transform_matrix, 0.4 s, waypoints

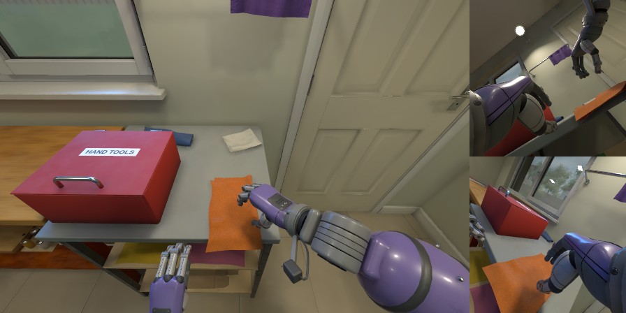R 407 -37 932, 30 31 -90, 74 52 43, 45, tips 15 17 125, 21 76 125, 4 78 125, -13 76 122. L 315 116 879, 91 -2 -41, -41 0 -91, 34, tips 15 -23 124, 21 -71 125, 4 -71 126, -13 -72 122. Base. Head 0 42. Camera 161 0 1344, 74 0 -67, 0 -100 0
right matrix: -0.601 0.741 0.300 0.407 0.795 0.519 0.314 -0.037 0.077 0.427 -0.901 0.932; gripper: 0.045; thumb: 0.015 0.017 0.125; index: 0.021 0.076 0.125; middle: 0.004 0.078 0.125; ring: -0.013 0.076 0.122
left matrix: -0.021 -0.407 0.913 0.315 -1.000 0.002 -0.022 0.116 0.007 -0.914 -0.406 0.879; gripper: 0.034; thumb: 0.015 -0.023 0.124; index: 0.021 -0.071 0.125; middle: 0.004 -0.071 0.126; ring: -0.013 -0.072 0.122
base: 0.000 0.000 0.000
head: 0.001 0.732

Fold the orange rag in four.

right matrix: -0.478 0.739 0.475 0.385 0.872 0.335 0.356 -0.046 0.104 0.584 -0.805 0.930; gripper: 0.038; thumb: 0.015 0.022 0.124; index: 0.021 0.073 0.125; middle: 0.004 0.074 0.125; ring: -0.013 0.073 0.122
left matrix: -0.043 -0.400 0.916 0.316 -0.999 0.002 -0.046 0.111 0.017 -0.917 -0.399 0.876
head: 0.001 0.729
